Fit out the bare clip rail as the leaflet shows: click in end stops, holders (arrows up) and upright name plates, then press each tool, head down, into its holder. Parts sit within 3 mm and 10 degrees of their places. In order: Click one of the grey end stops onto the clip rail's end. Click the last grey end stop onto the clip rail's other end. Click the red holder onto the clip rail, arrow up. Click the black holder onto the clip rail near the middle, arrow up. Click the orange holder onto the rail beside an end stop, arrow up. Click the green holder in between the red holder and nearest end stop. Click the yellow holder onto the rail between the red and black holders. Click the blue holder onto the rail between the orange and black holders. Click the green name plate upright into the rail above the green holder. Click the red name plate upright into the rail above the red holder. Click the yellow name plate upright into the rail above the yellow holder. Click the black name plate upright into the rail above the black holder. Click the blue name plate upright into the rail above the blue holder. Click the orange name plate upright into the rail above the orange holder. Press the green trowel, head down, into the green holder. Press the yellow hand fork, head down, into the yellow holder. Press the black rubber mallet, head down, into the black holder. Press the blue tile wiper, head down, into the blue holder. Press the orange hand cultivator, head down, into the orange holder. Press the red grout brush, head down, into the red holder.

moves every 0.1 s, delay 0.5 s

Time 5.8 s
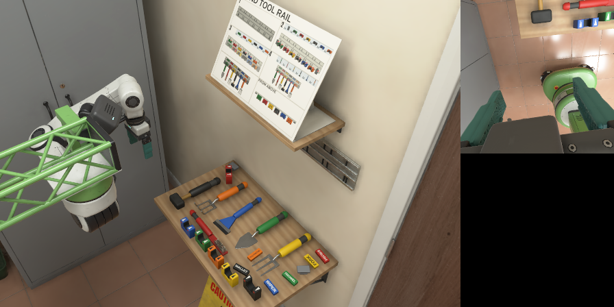C543 R419761534500600500564500423094e346738517

hold
R500498500
R500493500e500494500
R500487500e500487500
R500481499e499480499
R500477499e500477500
R500471500e501473501
R500475500e501478501
R500480500e500482500
R500481500e500482500
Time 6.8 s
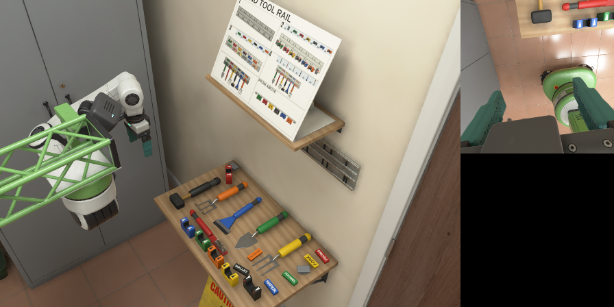C543 R419758535500600500564500423094e347735517

R500479500e500480500
R500479500e500479500
R500478500e500478500
R500480500e499479499
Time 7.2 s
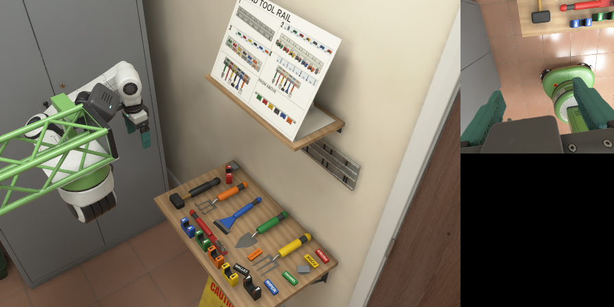C543 R419748534500600500564500423094e347725517

R500479500e499478499
R500477499e500477500
R500479499e500480500
R500479500e500480500
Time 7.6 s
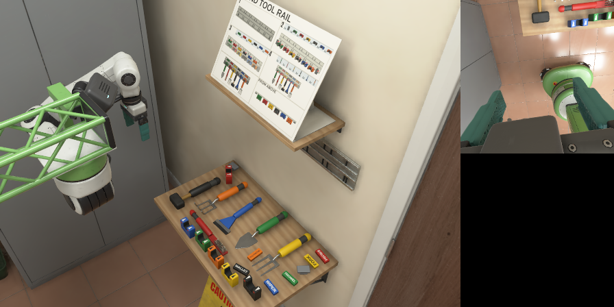C543 R419740535500600500564500423094e347717517

R500478500e500478500
R500479500e500479500
R500485500e499484499
R500492500e499489499
